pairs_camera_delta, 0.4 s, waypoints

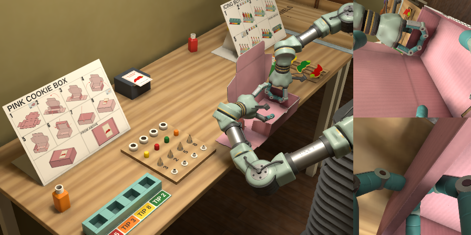R 432 -76 1974, 3 78 62, -64 49 -59, 5, tips 0 -16 132, 6 5 130, -6 5 130. L 324 -63 1770, 65 -23 72, 51 84 -19, 134, tips 0 69 147, 58 -33 147, -85 -29 139. Base. Camera 1123, 1 -81 -59

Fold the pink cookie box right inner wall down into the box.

R: position x=+1 y=+0 z=+0 rotation rx=+0.8 ry=+0.3 rz=-0.3 grip=-5 thumb thumb_x=+0 thumb_y=+14 thumb_z=-10 index index_x=-16 index_y=-11 index_z=-15 middle middle_x=+15 middle_y=-11 middle_z=-14 | L: position x=+59 y=-9 z=+2 rotation rx=+6.4 ry=+6.8 rz=+31.9 grip=-14 thumb thumb_x=+0 thumb_y=-1 thumb_z=+0 index index_x=+1 index_y=+0 index_z=+0 middle middle_x=+26 middle_y=-5 middle_z=+8 | base forward=+1 left=+0 turn_left=+0.0
